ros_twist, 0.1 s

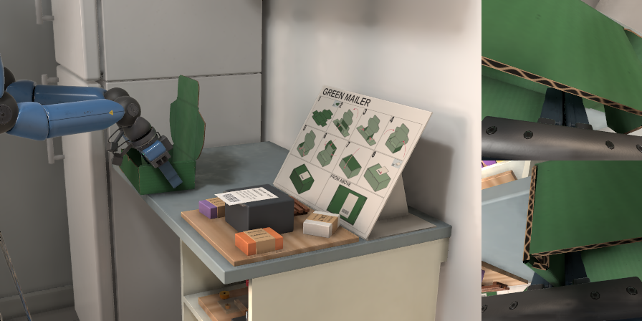R 556 -123 874, 52 -6 -85, 7 100 -3, 13. L 571 91 861, 47 6 -88, -20 98 -3, 7. Base. Camera 56 -1572 1350, 41 87 -27, 90 -43 0

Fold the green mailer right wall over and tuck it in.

right_twist: {linear: {x: 0.000, y: 0.000, z: 0.000}, angular: {x: 0.00, y: 0.00, z: 0.00}}
right_gripper: {position: 0.004}
left_twist: {linear: {x: 0.000, y: 0.000, z: 0.000}, angular: {x: 0.00, y: 0.00, z: 0.00}}
left_gripper: {position: 0.005}
cmd_vel: {linear: {x: 0.001, y: -0.001}, angular: {z: -0.01}}
